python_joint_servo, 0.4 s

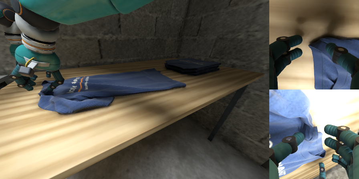R joints 107 -15 -71 38 85 -53 -49, 429 379 61, 6 54 -84, -53 73 43, 32, tips 0 -25 146, 12 24 146, -12 24 147. L joints 79 84 -71 73 -90 70 -45, 550 535 50, 13 11 -99, 58 -81 -1, 37, tips 0 27 146, 12 -26 146, -12 -27 146. Torso joints 435. Base. Head 8 28. Camera 194 13 199, 87 12 -47, 14 -99 0
right.servo_j([1.874, -0.260, -1.238, 0.658, 1.477, -0.928, -0.860])
right.gripper.move(0.032)
right.move_thumb(0.000, -0.025, 0.146)
right.move_index(0.012, 0.024, 0.146)
right.move_middle(-0.012, 0.024, 0.147)
left.servo_j([1.374, 1.468, -1.233, 1.278, -1.562, 1.217, -0.788])
left.gripper.move(0.037)
left.move_thumb(0.000, 0.027, 0.146)
left.move_index(0.012, -0.026, 0.146)
left.move_middle(-0.012, -0.027, 0.146)
torso.move(0.435)
base.move(0.000, 0.000, 0.000)
head.move(0.141, 0.489)

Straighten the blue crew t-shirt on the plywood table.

right.servo_j([1.921, -0.189, -1.219, 0.762, 1.486, -1.029, -0.810])
right.gripper.move(0.031)
right.move_thumb(0.000, -0.024, 0.146)
right.move_index(0.012, 0.024, 0.147)
right.move_middle(-0.012, 0.024, 0.146)
left.servo_j([1.420, 1.496, -1.209, 1.298, -1.539, 1.295, -0.790])
left.move_thumb(0.000, 0.027, 0.145)
head.move(0.144, 0.489)
